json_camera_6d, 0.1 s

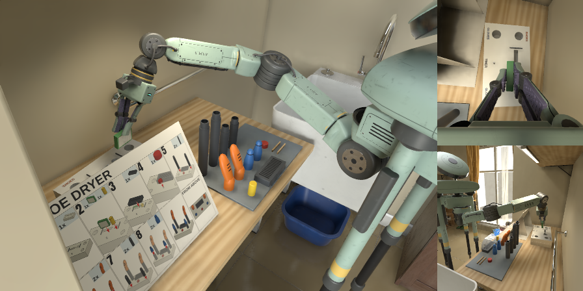R -274 -50 885, -39 90 20, -86 -43 27, 13. Base. Camera 1514, 6 -79 -61
{"arm": {"position": [-0.274, -0.050, 0.885], "rotation": [-0.331, 0.062, -0.942, -0.861, -0.428, 0.274], "gripper": 0.013}, "base": [0.000, 0.000, 0.000]}

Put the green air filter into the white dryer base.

{"arm": {"position": [-0.315, -0.013, 0.878], "rotation": [-0.331, 0.064, -0.942, -0.858, -0.437, 0.271], "gripper": 0.000}, "base": [0.000, 0.000, 0.000]}
